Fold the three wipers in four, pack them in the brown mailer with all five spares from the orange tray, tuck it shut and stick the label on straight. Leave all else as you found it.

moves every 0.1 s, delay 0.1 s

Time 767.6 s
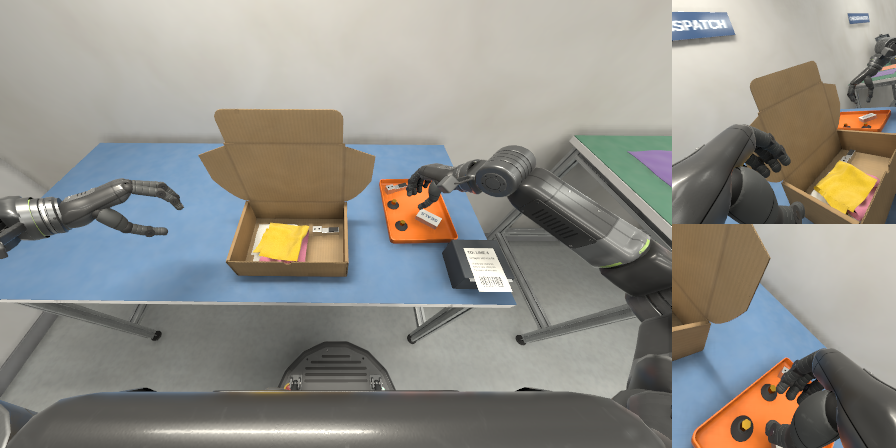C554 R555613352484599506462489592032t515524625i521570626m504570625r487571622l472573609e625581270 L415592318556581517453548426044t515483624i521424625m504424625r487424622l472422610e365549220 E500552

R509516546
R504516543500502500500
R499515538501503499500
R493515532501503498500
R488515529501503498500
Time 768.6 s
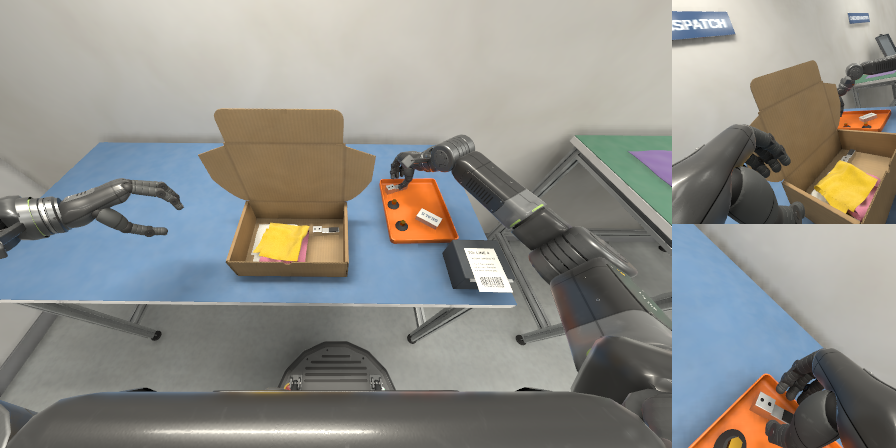C554 R550629387488599506470491595032t515524625i521570626m504570625r487571622l472573609e603588292 L416592318556581517453548426044t515483624i521424625m504424625r487424622l472422610e365549219 E500552

R496502504501501499500
R501500500
hold
hold
hold
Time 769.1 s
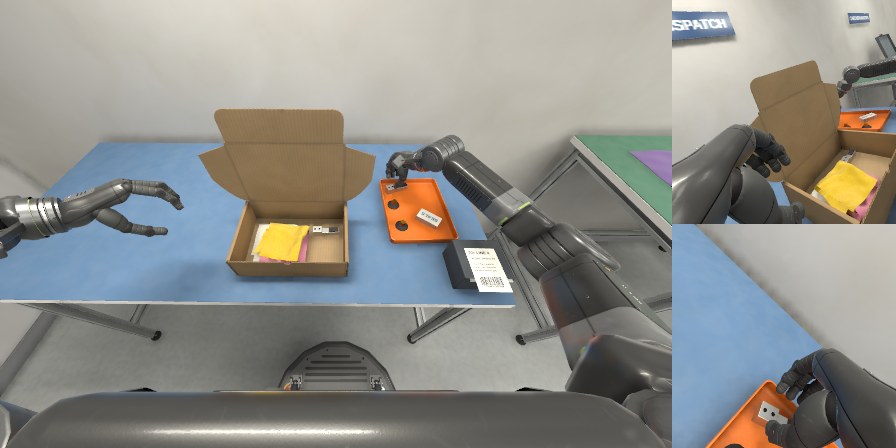C554 R548630389490599507471491595032t515524625i521570626m504570625r487571622l472573609e599588294 L416592318556581517453548426044t515483624i521424625m504424625r487424622l472422610e365549219 E500552

R501503501t500499500i500501500m500501500r500501500
R501508502
R501512502
R502514502
R502515502
R501515501
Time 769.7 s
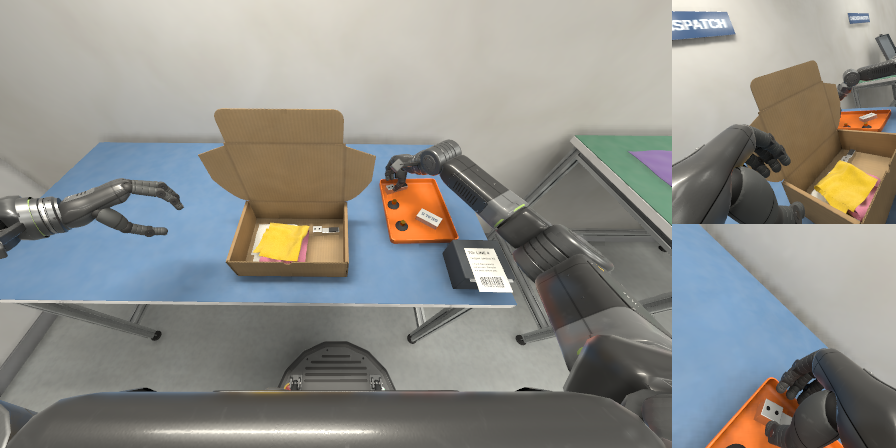C554 R548635390490599507471491595033t515523625i521571626m504571625r487572622l472573609e597590294 L416592318556581517453548426044t515483624i521424625m504424625r487424622l472422610e365549219 E500552

R501513499
R501511499
hold
hold
Rr501501500
